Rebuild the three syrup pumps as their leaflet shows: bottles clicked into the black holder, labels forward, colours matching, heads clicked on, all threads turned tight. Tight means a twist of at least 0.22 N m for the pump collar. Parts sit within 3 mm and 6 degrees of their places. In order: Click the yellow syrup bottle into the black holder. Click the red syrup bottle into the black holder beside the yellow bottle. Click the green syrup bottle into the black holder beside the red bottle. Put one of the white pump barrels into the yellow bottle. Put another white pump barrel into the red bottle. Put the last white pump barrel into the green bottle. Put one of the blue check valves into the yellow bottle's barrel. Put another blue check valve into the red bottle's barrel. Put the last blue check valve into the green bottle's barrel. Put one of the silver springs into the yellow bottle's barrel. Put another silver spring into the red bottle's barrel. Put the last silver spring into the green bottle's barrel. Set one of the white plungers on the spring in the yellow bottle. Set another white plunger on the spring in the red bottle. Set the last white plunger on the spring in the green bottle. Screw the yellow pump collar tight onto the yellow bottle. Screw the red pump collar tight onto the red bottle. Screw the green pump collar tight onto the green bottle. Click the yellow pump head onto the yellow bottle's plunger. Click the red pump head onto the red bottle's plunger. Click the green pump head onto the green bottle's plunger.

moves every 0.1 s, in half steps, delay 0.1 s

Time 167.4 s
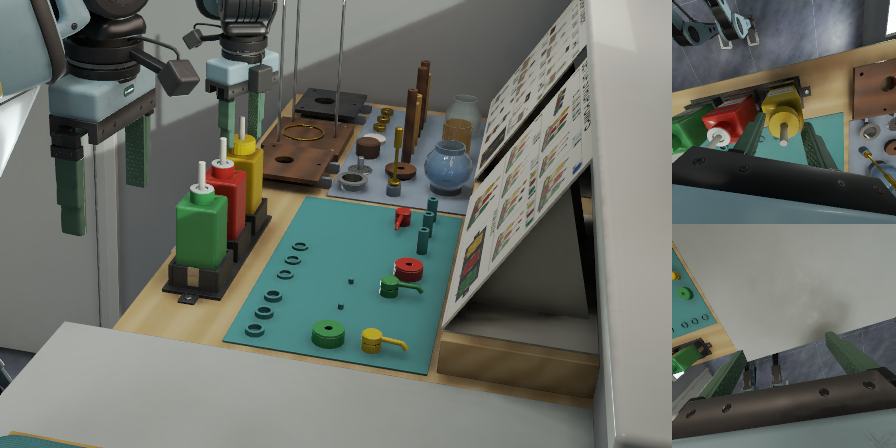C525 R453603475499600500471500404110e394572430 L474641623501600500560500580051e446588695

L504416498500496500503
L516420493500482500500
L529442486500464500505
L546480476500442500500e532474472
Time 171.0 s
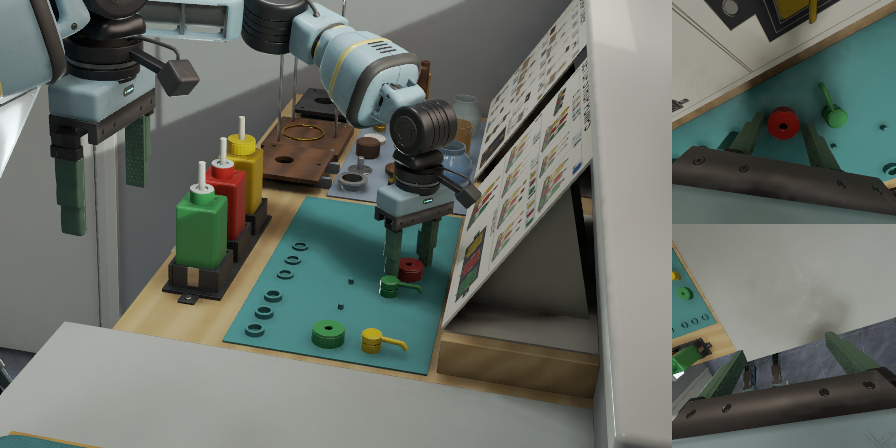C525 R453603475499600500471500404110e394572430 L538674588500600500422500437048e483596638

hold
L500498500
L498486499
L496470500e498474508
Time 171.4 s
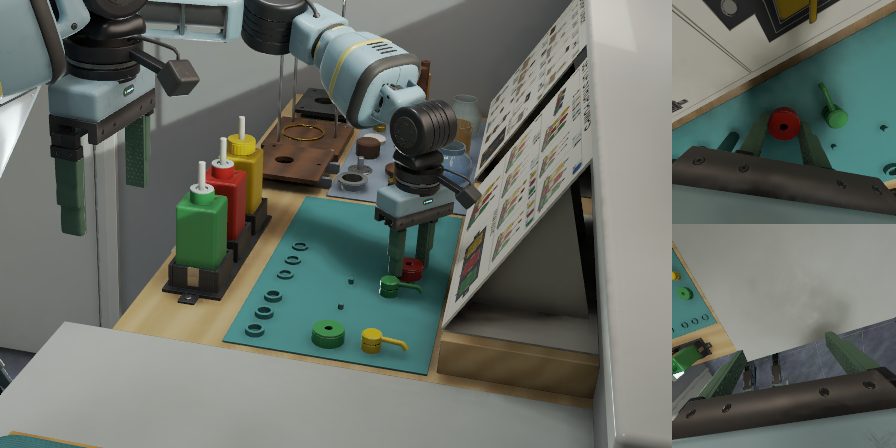C525 R453603475499600500471500404110e394572430 L538674588500600500422500437041e483596638

L482448503500494500500
L464434507500488500500
L438428511500484500500
L420428514501478503500
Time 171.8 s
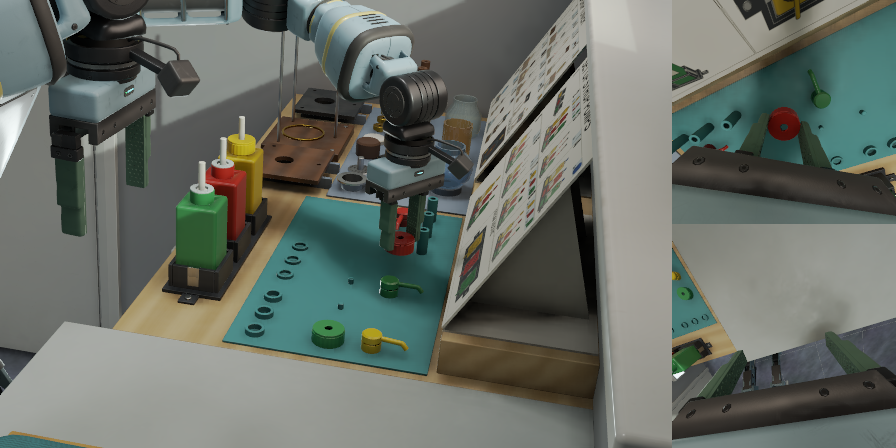C525 R453603475499600500471500404110e394572430 L533662589501600500426501433041e482589643

L411430514501474503500e473450563
Re502500501 L407432513499472502500e471452559
L403432516499472502500
L403432516501472503500
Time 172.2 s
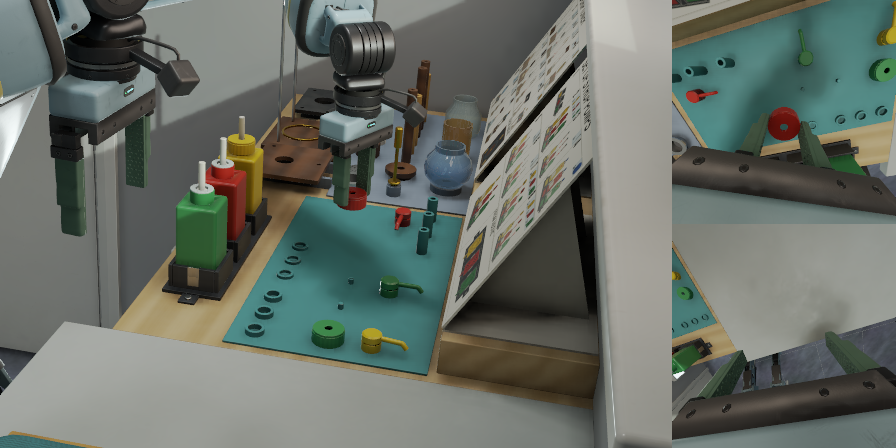C525 R453603475499600500471500404110e394572430 L511645592501600499442500418041e475577660

L405434517501472503500
L406434515501472503500e465464540
L404434514501472503500
L403436516501472503500
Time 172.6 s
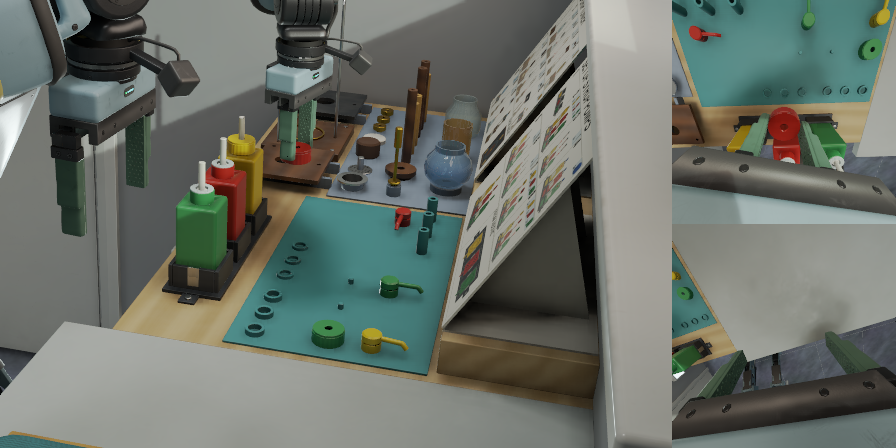C525 R453603475499600500471500404110e395573430 L490631596501600500460500408041e467570670

L406450515499472502500
L414472513501474503500
L432504509502480501500
L455530506502486501500e496506511
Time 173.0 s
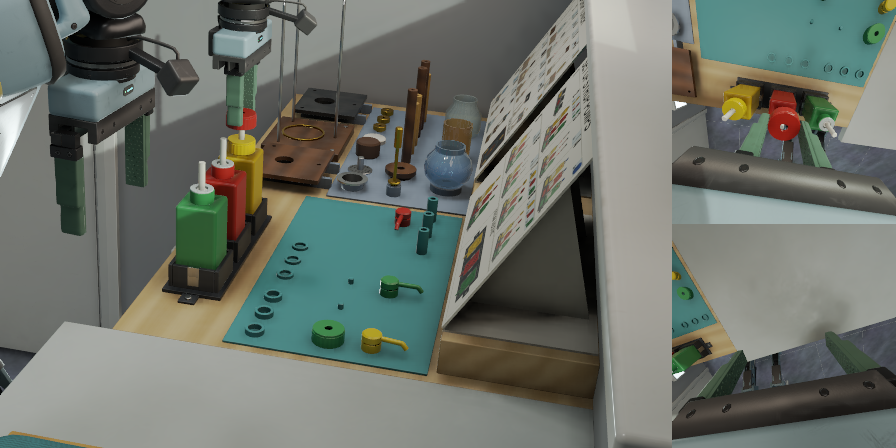C525 R453603475499600500471500404110e395573430 L472624599501600500478500403041e462568675

L477540503e501508505
L493536500499498502500e503510502
L498520499
L500506500
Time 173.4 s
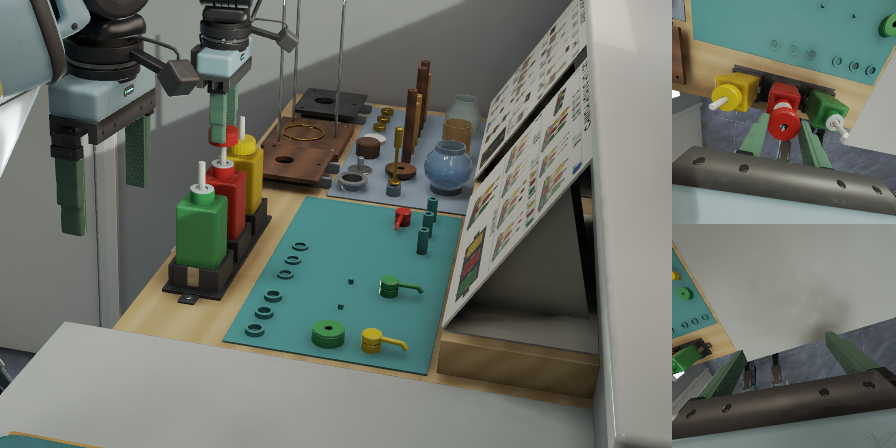C525 R453603475499600500471500404110e394572430 L470632599500600500481500402041e462569676

L500500500
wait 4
L500502500
L499506502
L499508502
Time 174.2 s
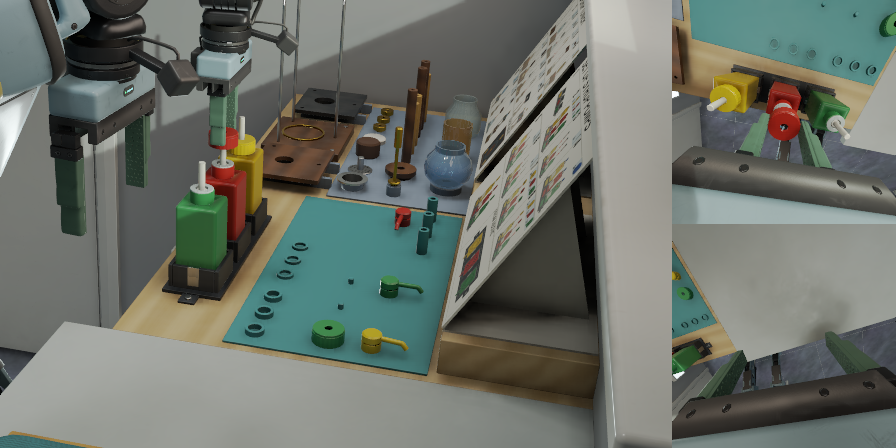C525 R453603475499600500471500404110e394572430 L470632599500600500481500402041e462570676

L502510501
L502510501
L500508500
L498506499
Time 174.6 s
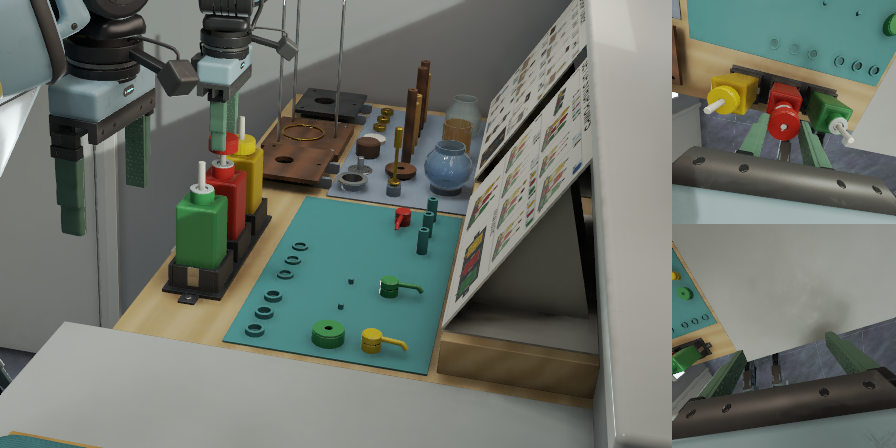C525 R453603475499600500471500404110e394572430 L470634599500600500481500402041e463571676

hold
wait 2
L502502501
L502506501
L500510500
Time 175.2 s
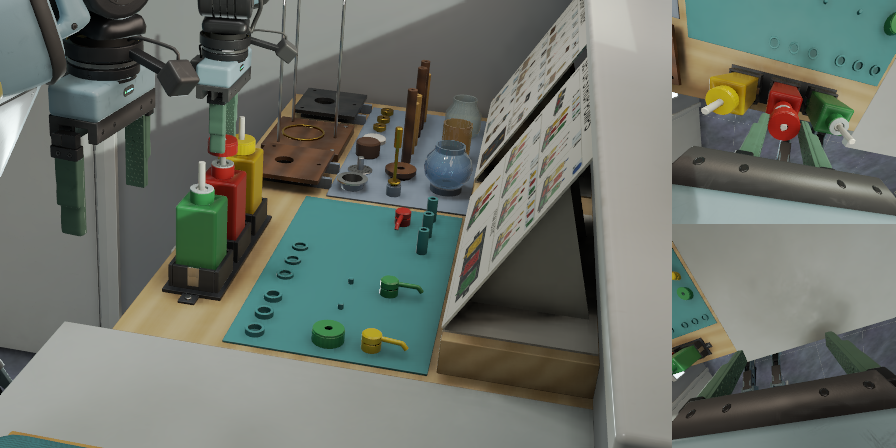C525 R453603475499600500471500404110e394572430 L470635599500600500481500402041e463571676

L500512500501500498500
L499512502
L499512502500482500500
L500512500500460500500
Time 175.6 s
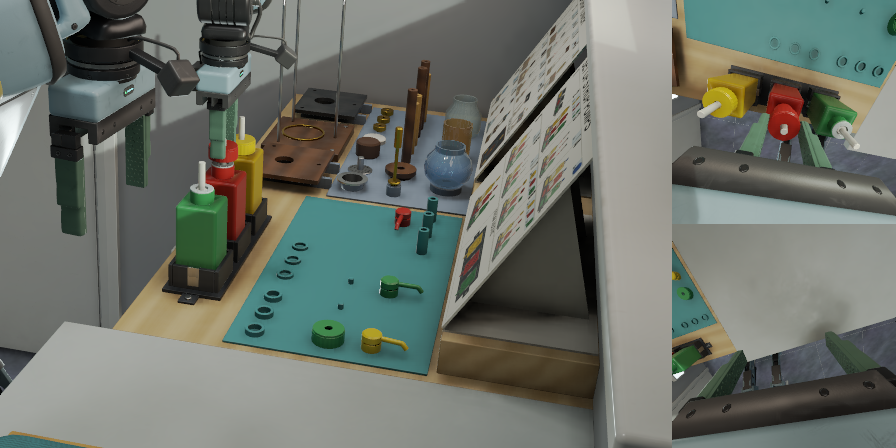C525 R453603475499600500471500404110e394572430 L470637599501600500481500402041e463572676

L500508500500450500500e500494496
L500504500500448500500
L500502500500448500500
L500502500500448500500
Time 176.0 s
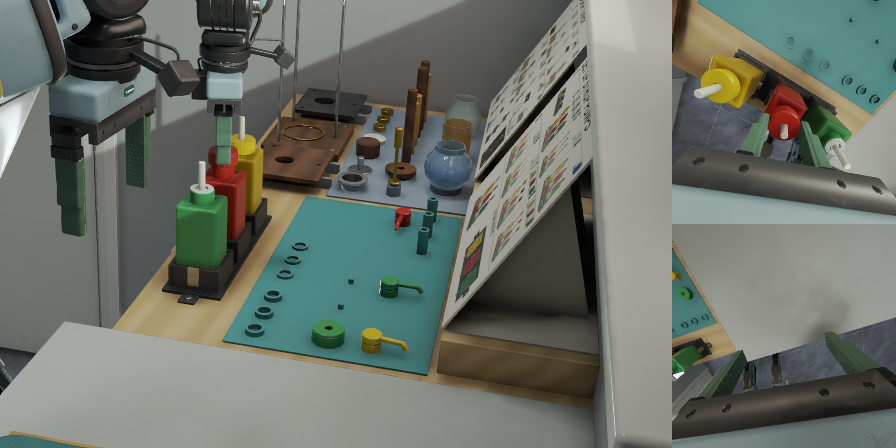C525 R453603475499600500471500404110e394572430 L470639599501600500515500401041e464571675

L500502500500446500500
L500502500500446500500
L500504500500448500500e499494497
L500504500500450500500
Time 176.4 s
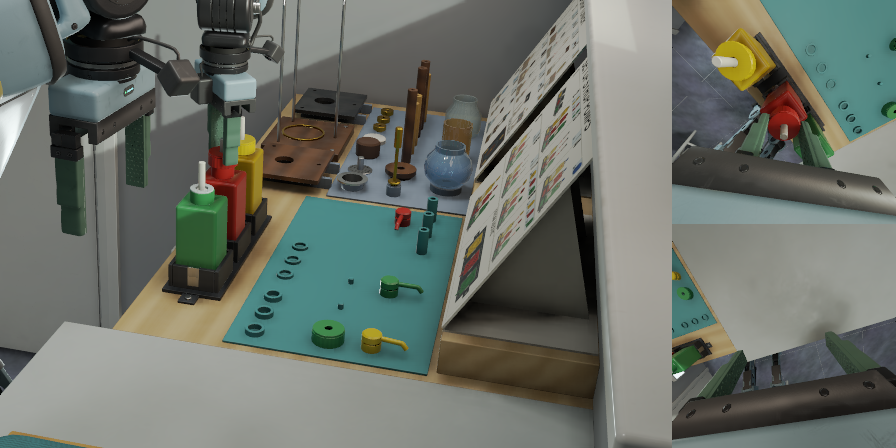C525 R453603475499600500471500404110e394572430 L470639600501600500556500417041e464571675

L500502500500464500500
hold
L500504500
L500508500
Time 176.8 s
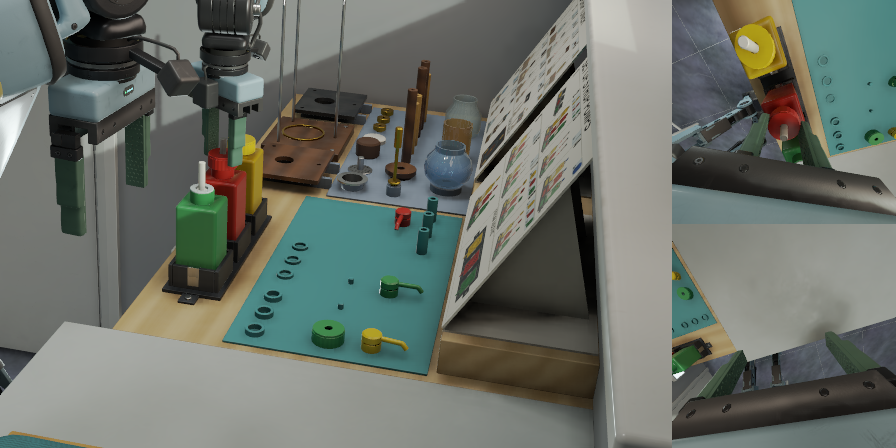C525 R453603475499600500471500404110e395573430 L470640599501600500572500431041e464571675

hold
hold
L500502500500526500500
L500502500500556500500e500500500
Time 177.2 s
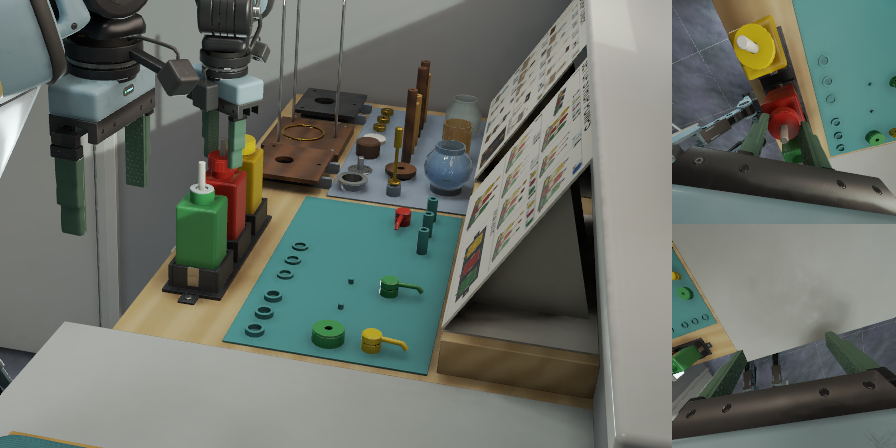C525 R453603475499600500471500404110e395572430 L470641600501600500572500431041e464571675

L500504500500586500500
L501504498500606500500
L501504498500614500500e502504501
L501504498500616500500
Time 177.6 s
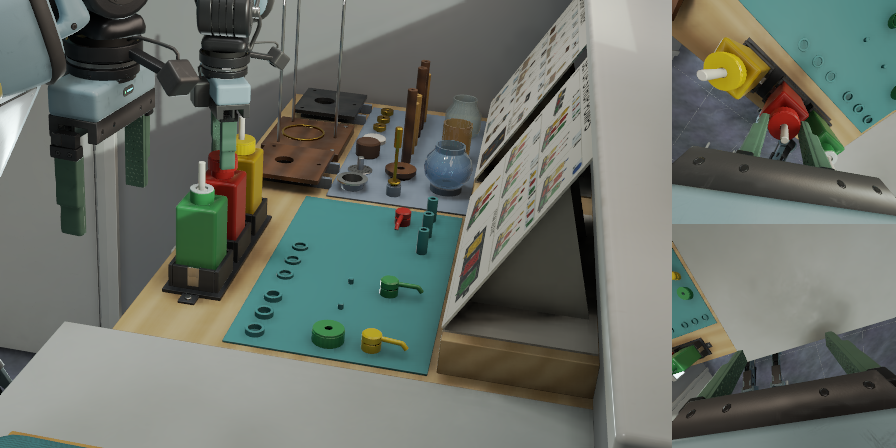C525 R453603475499600500471500404110e395572430 L470641600501600500522500403041e464573675

L501504498500616500500
L501504498500616500500e502506501
L501504498498618499500
L501504498498618499500
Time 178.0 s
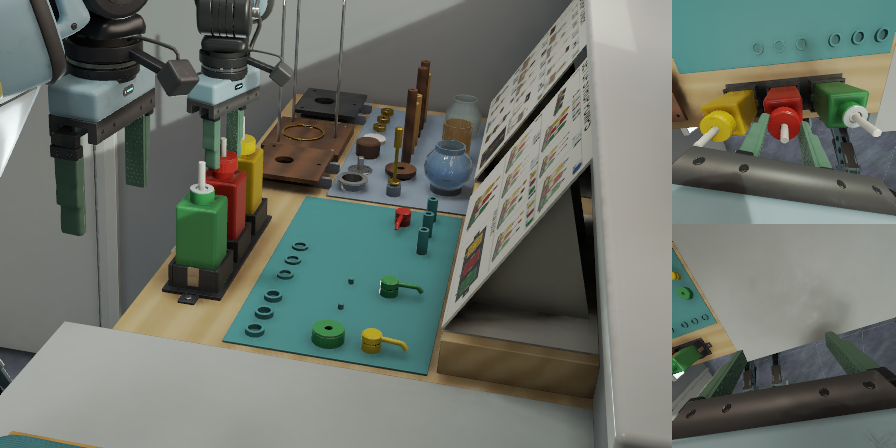C525 R453603475499600500471500404110e394572430 L470641600501600500433501426041e464574676

L501504498500616500500e502506501
L501504498500616500500
L501504498500616500500
L501504498500618500500e502506501
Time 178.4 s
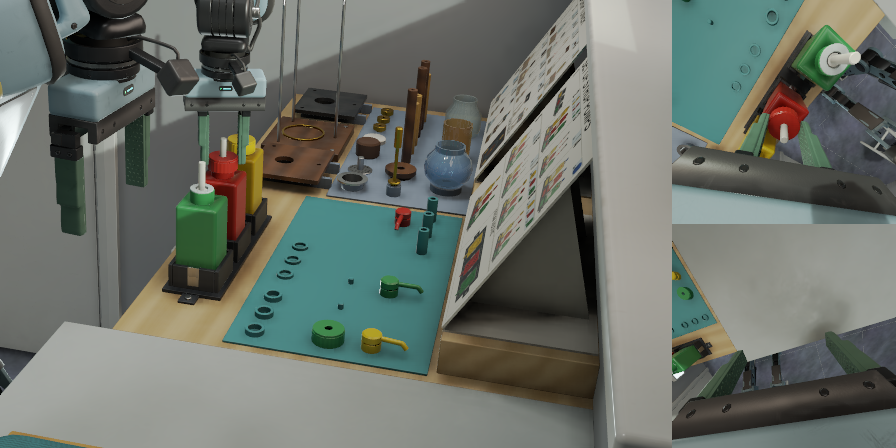C525 R453603475499600500471500404110e394572430 L470641600501600500400501503041e464576676

L499504497500618500500
L499504497500616500500
L499504497500616500500e502504501
L499504497500618500500
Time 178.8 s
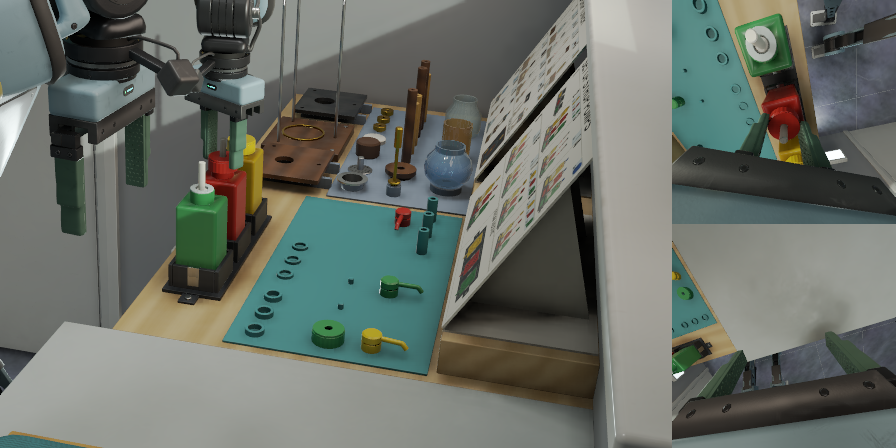C525 R453603475499600500471500404110e395572430 L470641600501600500437501578041e465577676

L499504497499618502500
L499502497499616502500e501502498
L499502497500616500500
L499502497500616500500
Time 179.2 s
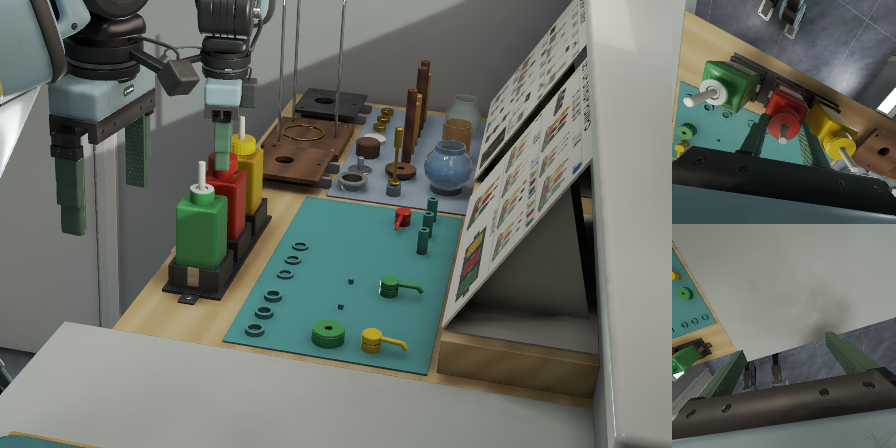C525 R453603475499600500471500404110e395573430 L470641600500600500518500598041e465578676

L499502497500618500500e503506499
L499502497500614500500
L499502497500596500500
L499502497500572500500e502502501
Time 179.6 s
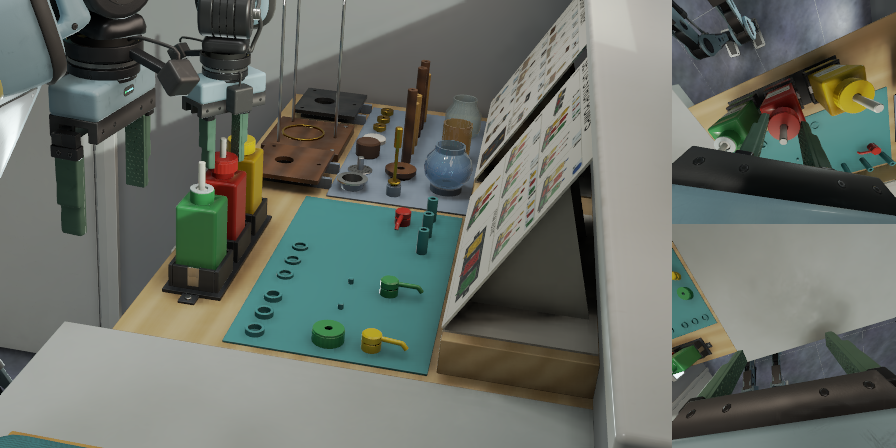C525 R453603475499600500471500404110e395573430 L470641600500600500580500560041e465579676

L499502497500540500500
hold
hold
hold
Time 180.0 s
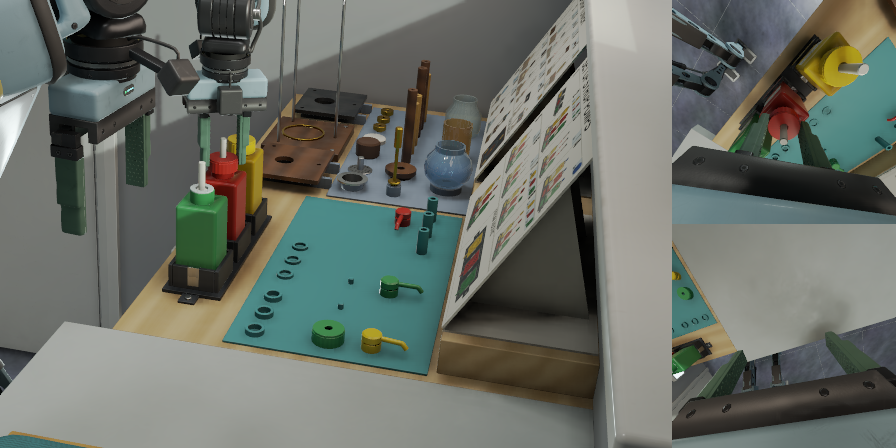C525 R453603475499600500471500404110e395572430 L470641600500600500595499530041e465579676

L500500500
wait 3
L501500498500500500510
L501500498500500500509
hold
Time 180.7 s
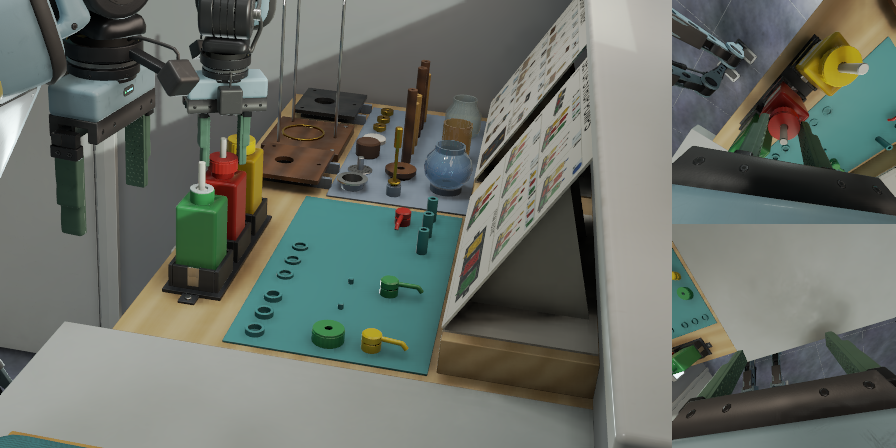C525 R453603475499600500471500404110e394573430 L470641599500600500595500530050e465579676

hold
L500500500500490500500
L498502499500468500500
L498502499500440500500
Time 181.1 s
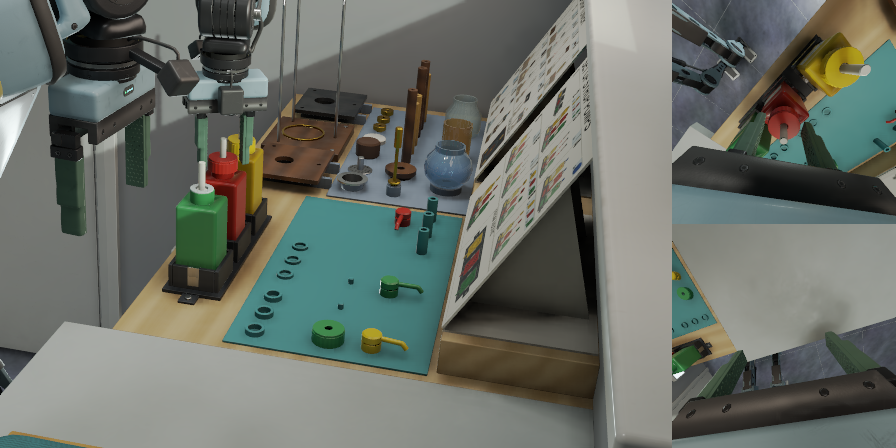C525 R453603475499600500471500404110e394573430 L470641599500600500593500536050e465579676

L500502500500412500500e498492499
L500500500500394500500
L500500500500388500500
L500500500500386500500
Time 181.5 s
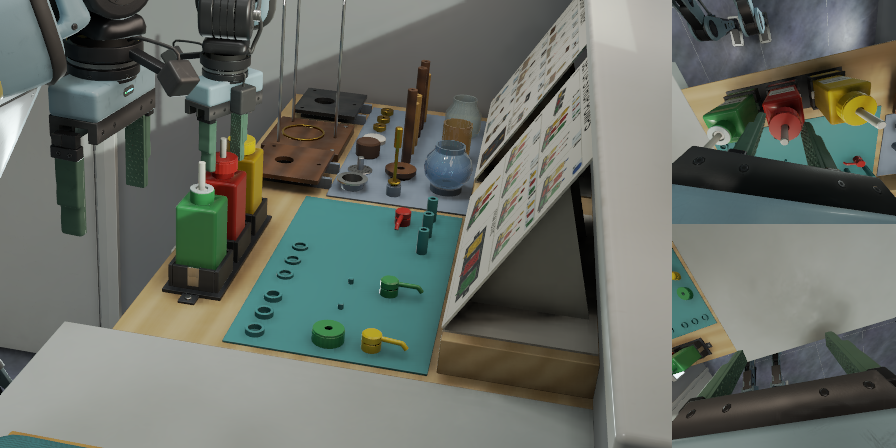C525 R453603475499600500471500404110e395573430 L470642599500600500541500591050e465579676

L500500500500386500500e498492499
L500500500500386500500
L500500500500388500500
L500500500502388501500e501496498
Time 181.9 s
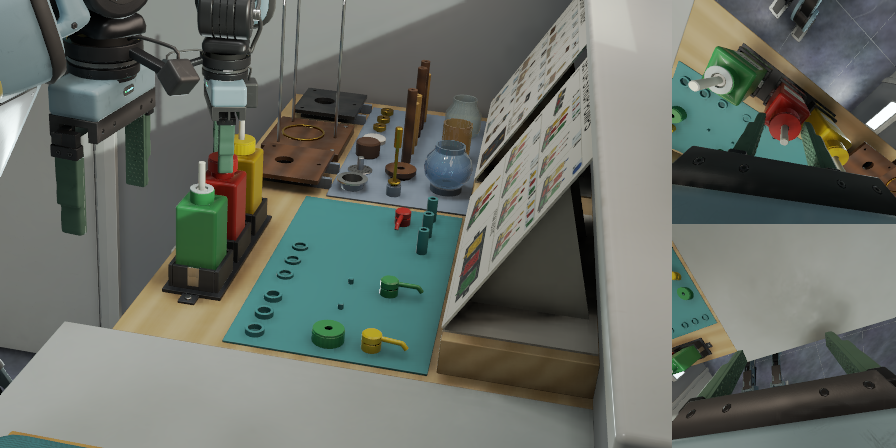C525 R453603475499600500471500404110e394572430 L470642599501600499459501591050e465578676

L500500500502388501500
L500500500500386500500e499490495
L500500500500386500500
L500498500500386500500
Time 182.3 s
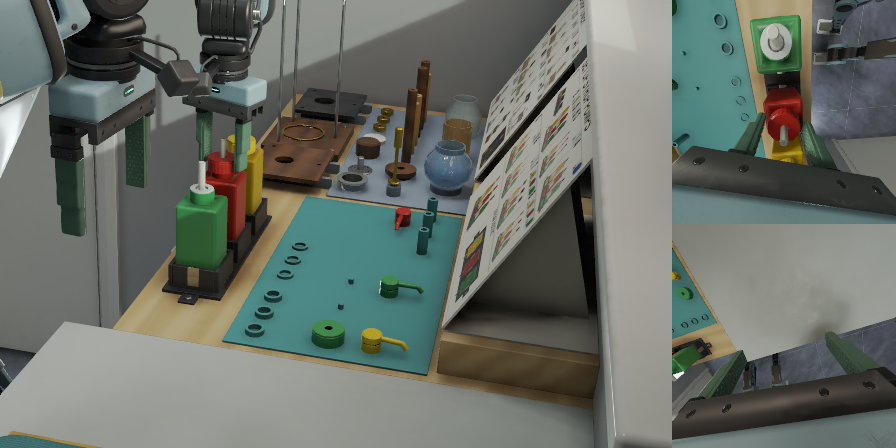C525 R453603475499600500471500404110e394572430 L470642599501600499408501539050e465577676

L500500500500386500500e499492497
L500502500500388500500
L500500500500388500500
L500500500500386500500e499492497
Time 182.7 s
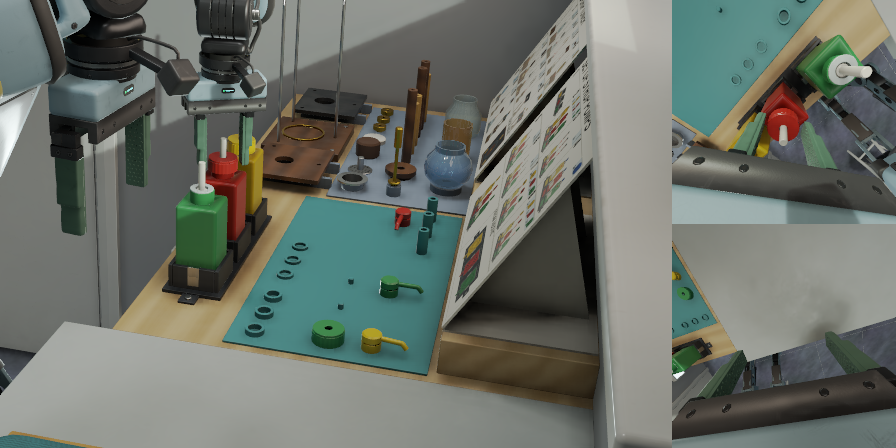C525 R453603475499600500471500404110e394572430 L470642599501600500415501448050e465575676

L500500500500386500500
L500500500499388502500
L500500500499388502500e497492501
L500500500500394500500
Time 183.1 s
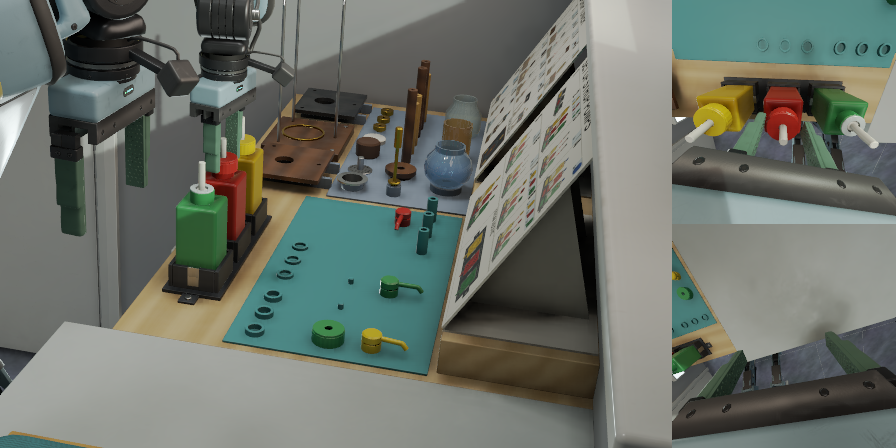C525 R453603475499600500471500404110e394572430 L470642599501600500472500404050e464574676

L500500500500414500500
L500500500500440500481
L500500500500470500500
hold
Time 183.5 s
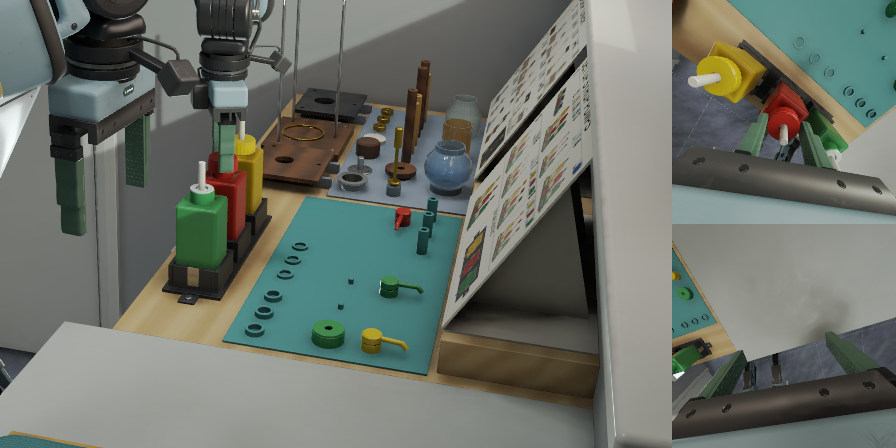C525 R453603475499600500471500404110e395573430 L470642600501600500528500404042e464573675

hold
L501500498500510500500
L501500498500534500500
L501500498500564500500e500498500
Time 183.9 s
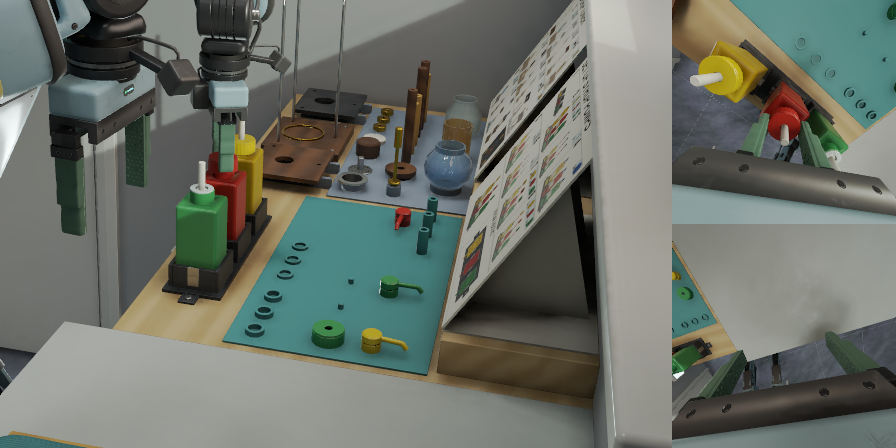C525 R453603475499600500471500404110e395573430 L470642600501600500519500402041e464574676

L499500497500592500500
L499500497500608500500
L501500498500614500500e502506501
L499500497500616500500
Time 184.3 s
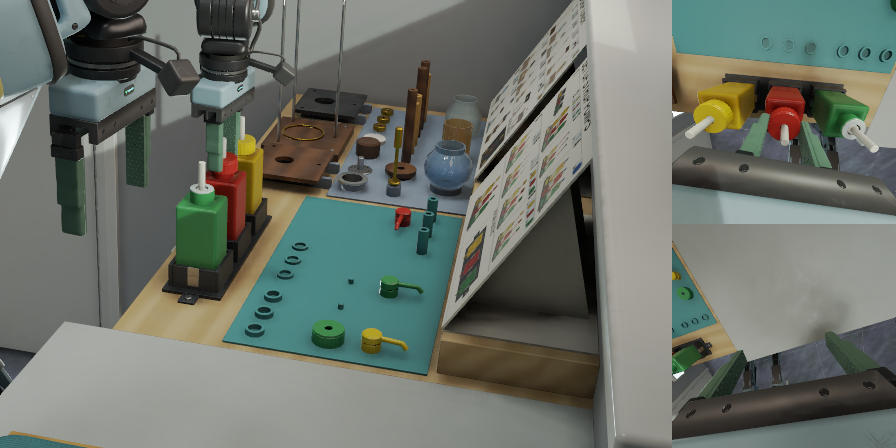C525 R453603475499600500471500404110e395573430 L470642600501600500457500410041e464574676

L499500497500616500500e501502503
L499500497500616500500
L499500497500618500500e502502497
L499500497500616500500
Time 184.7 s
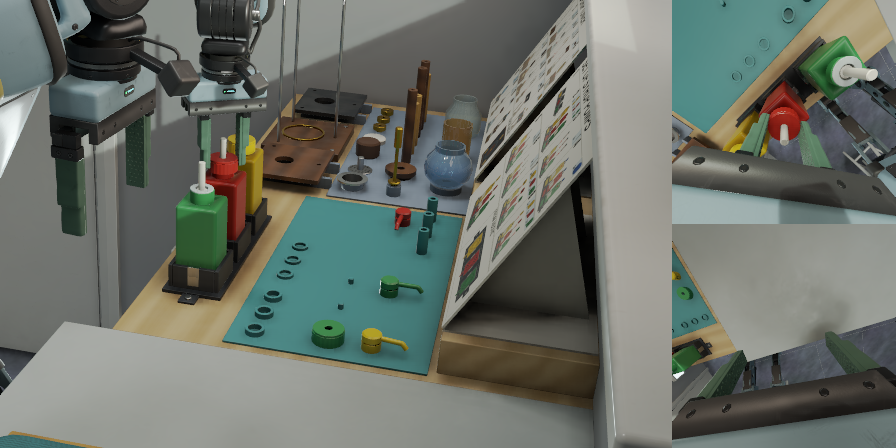C525 R453603475499600500471500404110e395572430 L470642600501600500401501483041e465576676

L499500497500616500500
L499500497500616500500e501504503
L499500497500616500500
L499500497500616500500
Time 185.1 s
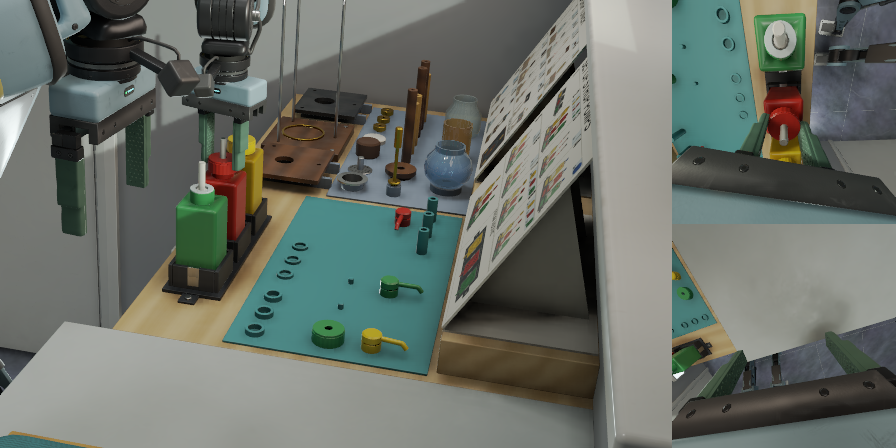C525 R453604475499600500471500404110e395573430 L470642600501600500416501554041e465577676

L499500497499616502500e501504503
L499500497499618502500
L499500497500618500500e501502503
L499500497500616500500
